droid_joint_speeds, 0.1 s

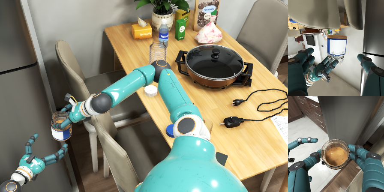R joints 90 76 -56 128 -133 76 -17, 581 -193 1023, 79 7 -61, 8 -100 0, 60, tips 0 -40 145, 12 36 146, -12 39 146. L joints 69 25 -28 75 -67 53 17, 583 -102 976, 5 -100 -9, 99 4 13, 112, tips 0 65 145, 12 -64 146, -12 -64 146. Torso joints 422. Camera -60 474 1955, 29 -67 -68, -92 -39 0

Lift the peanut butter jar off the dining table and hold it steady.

[0.01, -0.01, 0.00, 0.00, 0.00, 0.01, 0.00, 0.64, 0.000, 0.000, 0.000, 0.000, 0.000, 0.000, 0.000, 0.000, 0.000, 0.14, -0.19, -0.10, -0.17, -0.07, -0.12, -0.01, 0.20, 0.000, 0.000, 0.000, 0.000, 0.010, 0.000, 0.000, 0.010, 0.000, 0.000]
